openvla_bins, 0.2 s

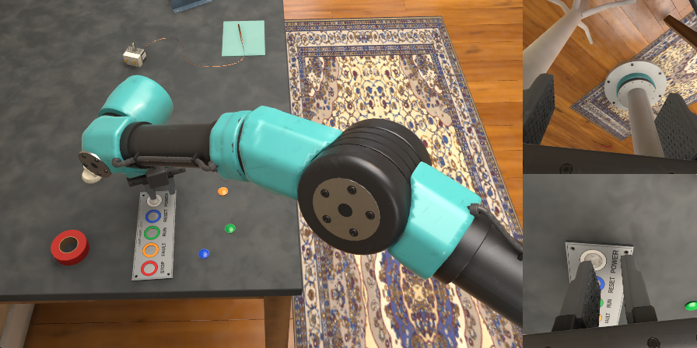R -179 20 893, 1 60 80, 95 -27 18, 23. L -350 171 535, 2 60 80, 79 -49 36, 94. Camera 764, -2 -60 -80

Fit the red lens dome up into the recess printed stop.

161 112 132 127 128 128 81 128 128 128 128 128 128 255
